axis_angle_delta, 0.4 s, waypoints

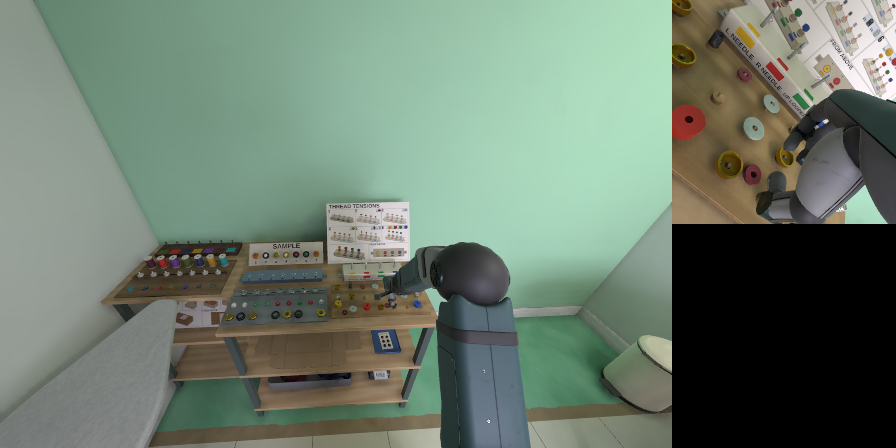R 643 22 54, 2 -9 -100, 99 14 0, 15, tips 17 26 107, 17 68 108, 6 44 75. Camera 29 180 764, 85 7 -52, 8 -100 0

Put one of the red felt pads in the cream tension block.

position: 0.3 -0.2 -5.0; gripper: 1.5; thumb: 0.0 0.0 0.0; index: 0.0 0.0 0.0; middle: 0.0 -0.1 0.0
